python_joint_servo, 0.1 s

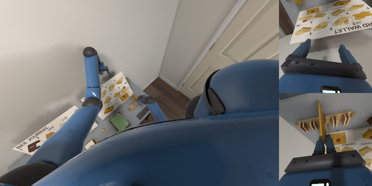R joints -4 -17 102 14 -53 -26, 436 -148 102, 52 23 -82, -41 91 0, 12. L joints -14 43 71 0 -114 14, 643 81 337, 0 0 -100, 0 100 0, 94. Torso joints 845. Base. Camera 90 -24 951, 43 -17 -89, -37 -93 0
right.servo_j([-0.068, -0.303, 1.783, 0.246, -0.917, -0.445])
right.gripper.move(0.012)
left.servo_j([-0.236, 0.743, 1.241, 0.000, -1.984, 0.236])
left.gripper.move(0.094)
torso.move(0.845)
base.move(0.000, 0.000, 0.000)

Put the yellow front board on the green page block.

right.servo_j([-0.068, -0.304, 1.784, 0.246, -0.918, -0.445])
right.gripper.move(0.000)
